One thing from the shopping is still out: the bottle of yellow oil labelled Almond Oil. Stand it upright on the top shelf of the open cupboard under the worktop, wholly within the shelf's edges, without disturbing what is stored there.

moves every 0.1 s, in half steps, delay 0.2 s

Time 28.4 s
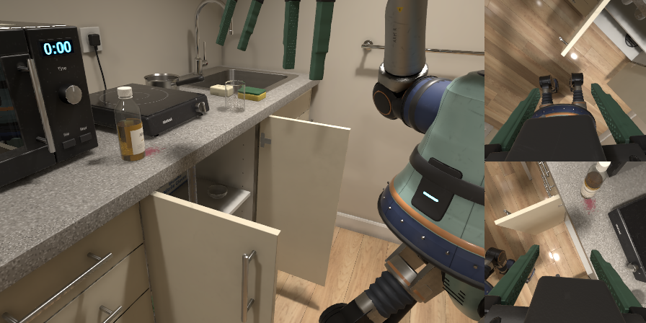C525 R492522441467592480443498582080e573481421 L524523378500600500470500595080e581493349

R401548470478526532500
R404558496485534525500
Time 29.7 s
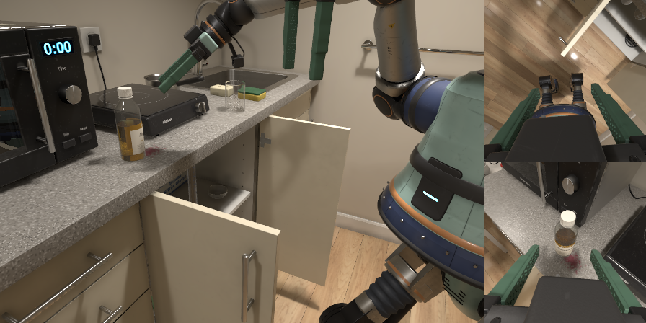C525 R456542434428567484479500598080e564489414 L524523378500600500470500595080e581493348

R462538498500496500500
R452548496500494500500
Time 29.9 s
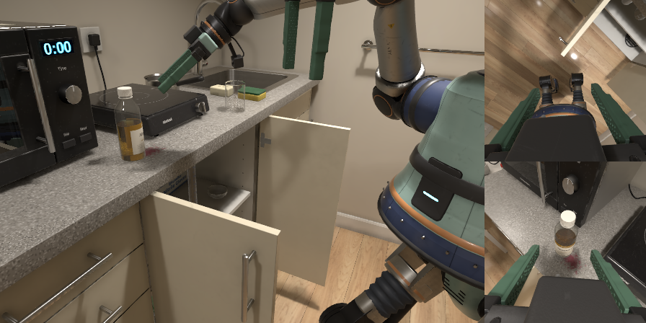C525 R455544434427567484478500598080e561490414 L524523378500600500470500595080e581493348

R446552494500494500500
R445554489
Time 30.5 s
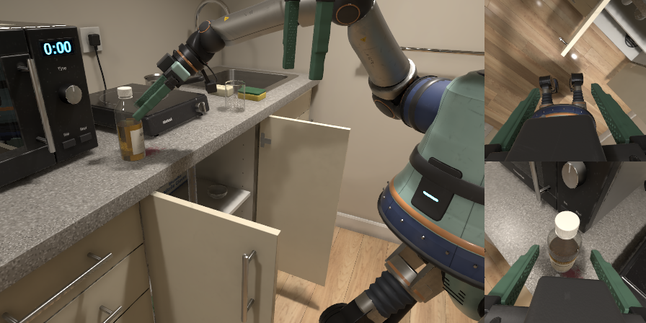C525 R439560431429567480474501597080e545501419 L524523378500600500470500595080e581493348

R482516495
hold
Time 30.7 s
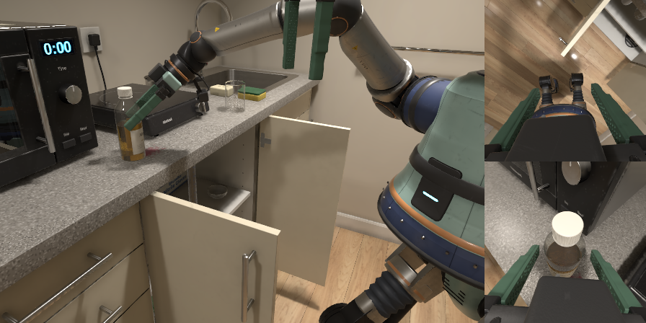C525 R435564430429567480474501597080e542505418 L524523378500600500470500595080e581493349

hold
R500500500500500500460
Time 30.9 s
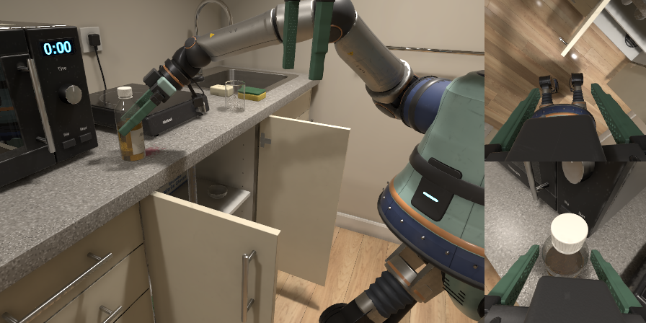C525 R433565430428567480474500597080e541505418 L524523378500600500470500595080e581493349

R500500500500500500460
R500500500500500500460
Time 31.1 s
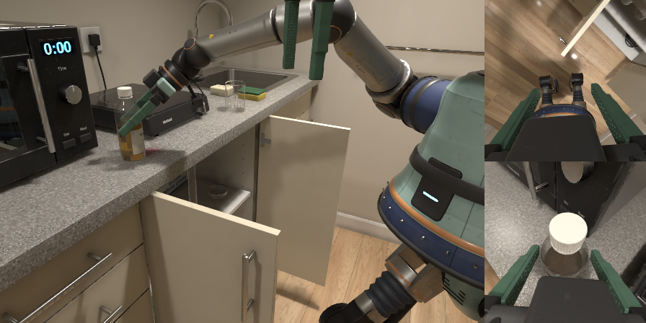C525 R433565430428567480474500597080e541505418 L524523378500600500470500595080e581493349

R500500500500500500460
R500500500500500500460
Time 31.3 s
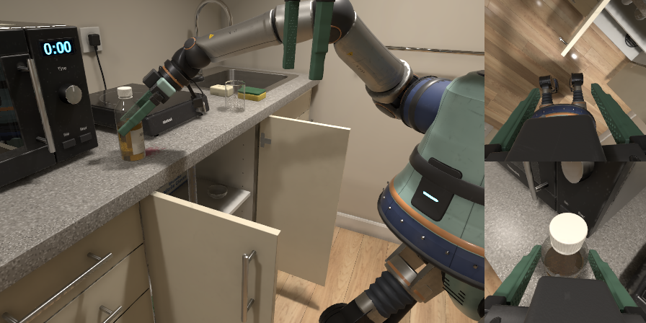C525 R433565430428567480474500597068e541505418 L524523378500600500470500595080e581493349

R500500500500500500490
R500500500500500500490
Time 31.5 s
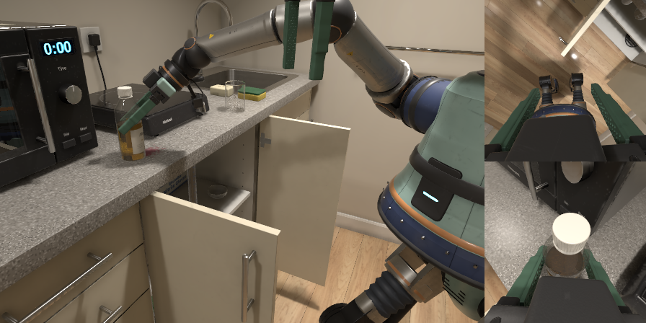C525 R433565430428567480474500597054e541505418 L524523378500600500470500595080e581493349

R500488500500500500490
R503468500
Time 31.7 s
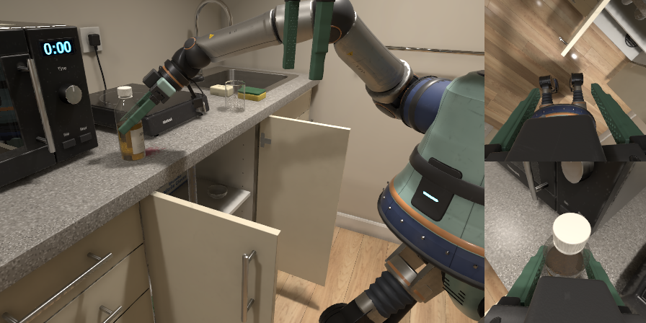C525 R433565430428567480474500597054e541505418 L524523378500600500470500595080e581493349

R515442504
R534428509
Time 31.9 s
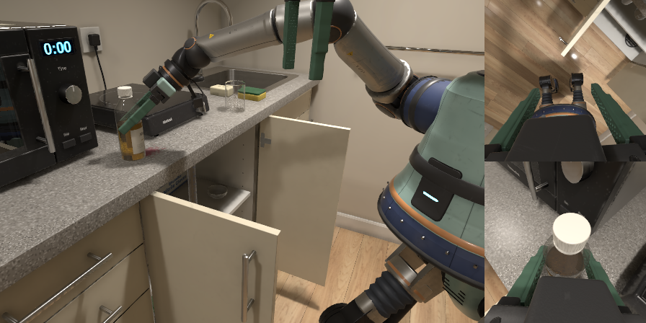C525 R433564430428567480474501597054e542505418 L524523378500600500470500595080e581493349

R558442516
R582472521
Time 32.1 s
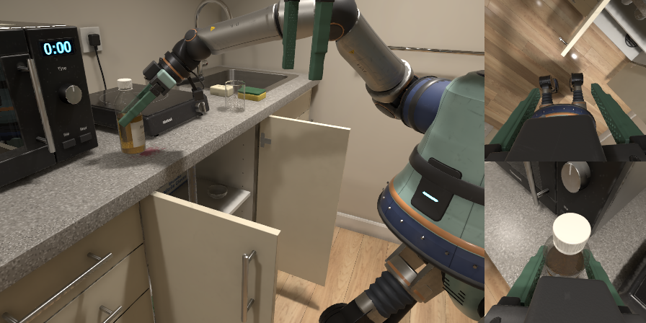C525 R436557431428567481474500597054e546501417 L524523378500600500470500595080e581493349

R593500524500496500500e564450494
R597516525501494499500e558456502
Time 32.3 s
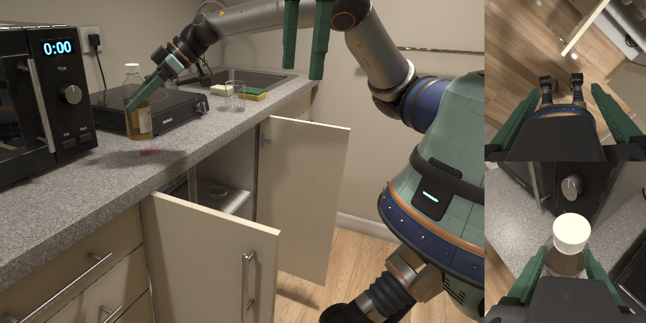C525 R440552432428567481474500597054e549498417 L524523378500600500470500595080e581493349

R597526525501494499500e554464504
R596532524500492500500
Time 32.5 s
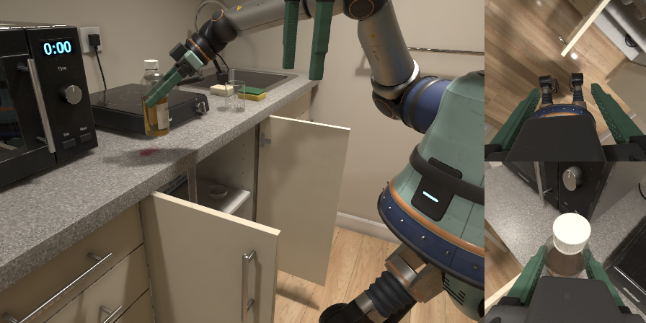C525 R453552435428567479473500596054e559491416 L524523378500600500470500595080e581493348

R597534523500492500500
R596534524501492499500
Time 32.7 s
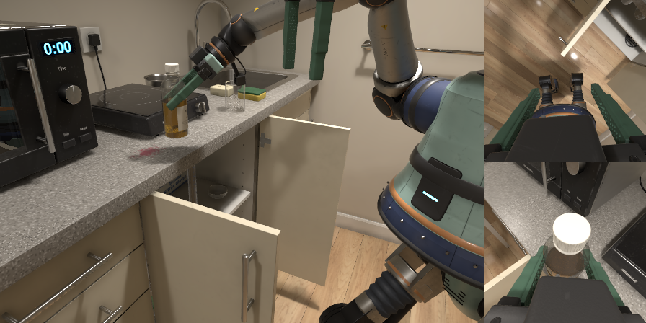C525 R461554437429567479471500596054e562489416 L524523378500600500470500595080e581493348

R592534523501490499500
R590536524500490500500e525480523
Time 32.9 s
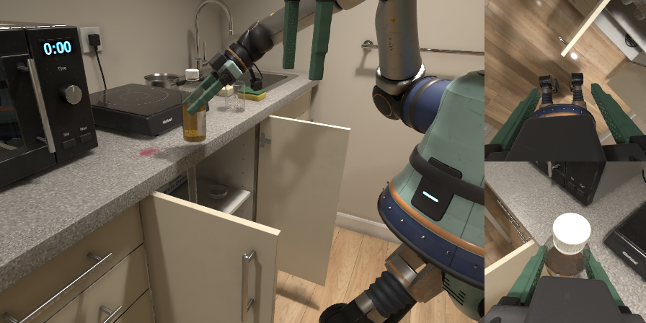C525 R474559441429566476468500595054e569485417 L524523378500600500470500595080e581493348

R579532521499492499500e519482526
R563526516500494497500e512488519
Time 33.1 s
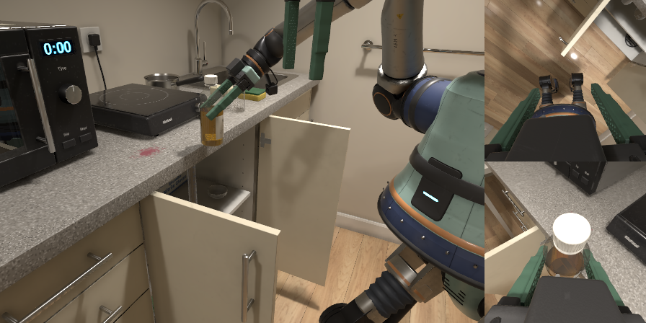C525 R482561442430567474465500594054e570484418 L524523378500600500470500595080e581493348

R539516509e507494510
R517508503
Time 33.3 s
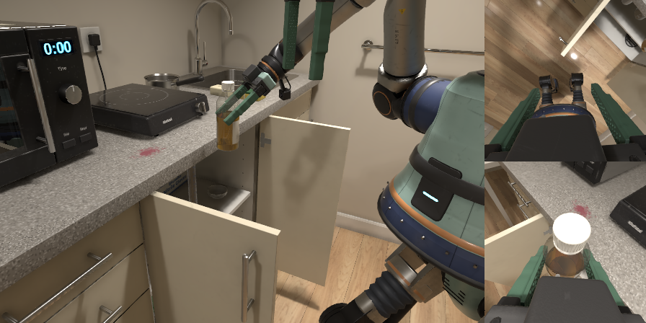C525 R493565445431566471462500592054e573481421 L524523378500600500470500595080e581493348

hold
hold
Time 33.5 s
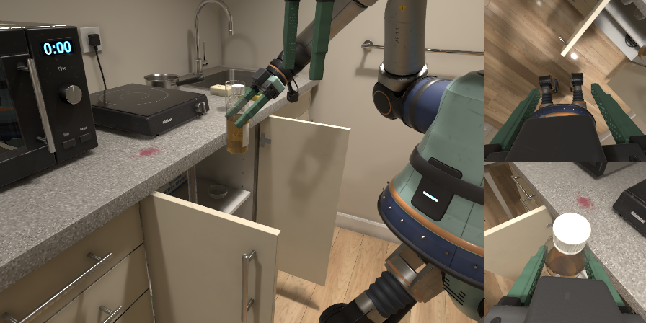C525 R496567446432567471461500592054e573481422 L524523378500600500470500595080e581493348

hold
R500502500 L500502500
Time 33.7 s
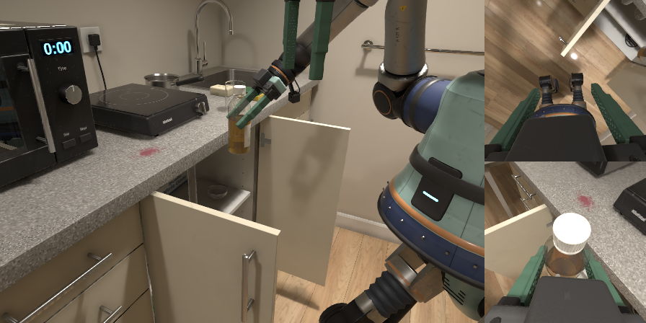C525 R496567446432567471461500592054e573481422 L524523378500600500470500595080e581493348

R500508500e501510501 L500510500e500512500
R500520500e503522503 L500522500e499524501
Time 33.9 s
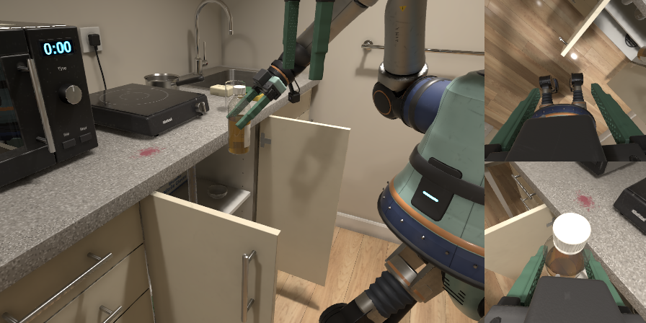C525 R496567446432567471461500592054e573481422 L524523378500600500470500595080e581493348

R500530500e503534500 L500532500e499536501
R500538500e500538500 L500540500e501536499
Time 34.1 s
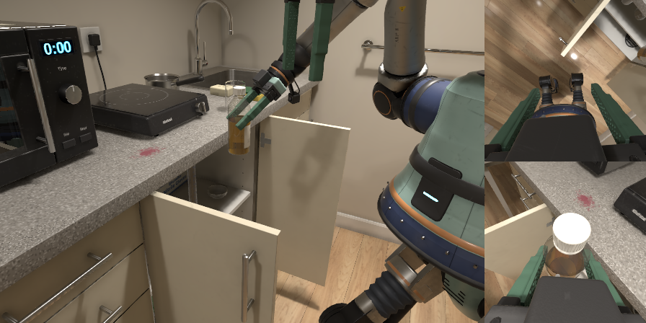C525 R496568446432567471461500592054e573482422 L524524378500600500470500595080e581494348

R500548500e494542503 L501548499e504536493
R500550500e493542501 L501550499e504536493
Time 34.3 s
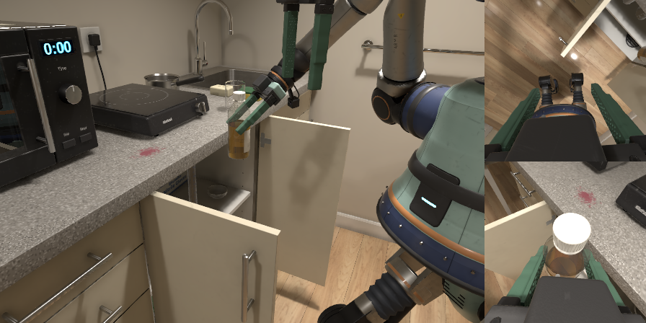C525 R496573446432567471461500592054e573488422 L524529378500600500470500595080e581500348

R500544500e496542501 L500546500e501538496
R503542500e499542501 L500544500e500540497
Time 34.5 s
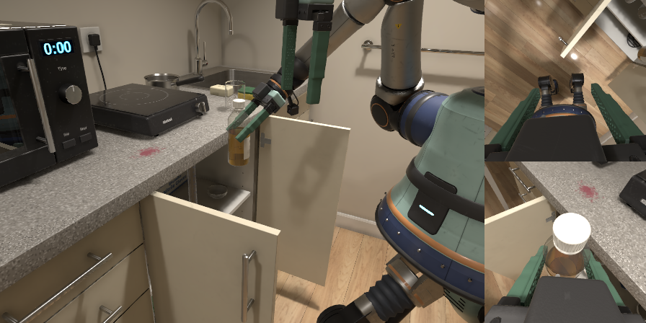C525 R496578446432567471461500592054e572492422 L524534378500600500470500595080e581503347

R501538499e503540500 L500538500e499542501
R500536500e501540499 L500538500e500540503
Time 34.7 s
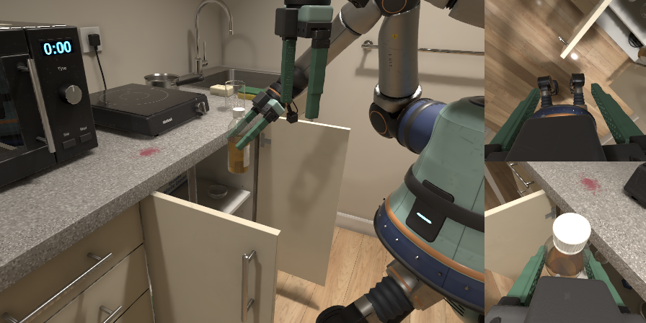C525 R496582446432567471461500592054e572495422 L524538378500600500470501595080e581506347

R500536500e501540499 L500538500e499540501
R500540500e499540501 L500540500e501540499
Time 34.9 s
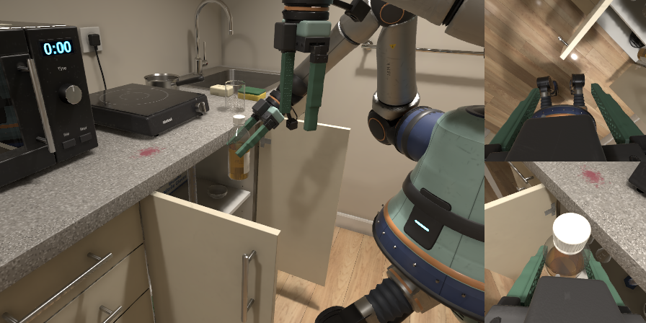C525 R496587446432567471461500592054e572499422 L524542378500600500470500595080e581510347

R500538500e501540501 L500538500e500540500
R501540501e500540500 L501540499e501540499
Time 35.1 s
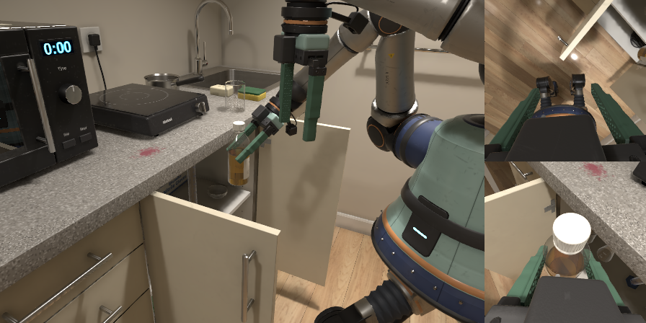C525 R496591446432567471461500592054e572503422 L524547378500600500470500595080e581515347

R500536500e503540500 L500538500e500540500
R501538499e500540500 L500538500e500540500
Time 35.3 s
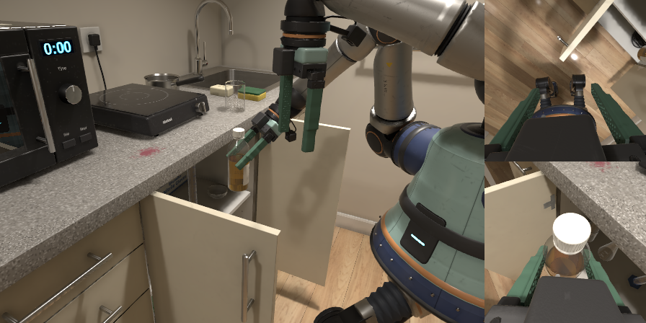C525 R496596446432567471461500592054e572510422 L524552378500600500470500595080e581521347

R500538500e500540500 L501540501e500538500
R500540500e500540500 L500540500e500540500
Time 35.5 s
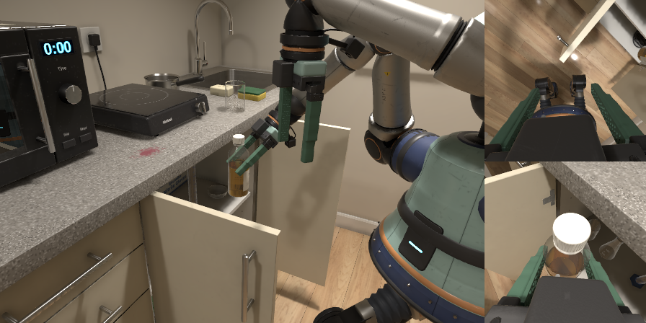C525 R496601446432567471461500592054e572514422 L524556378500600500470500595080e581526347

R500536500e501540501 L500538500e499540501
R500538500e501540501 L500540500e500540500
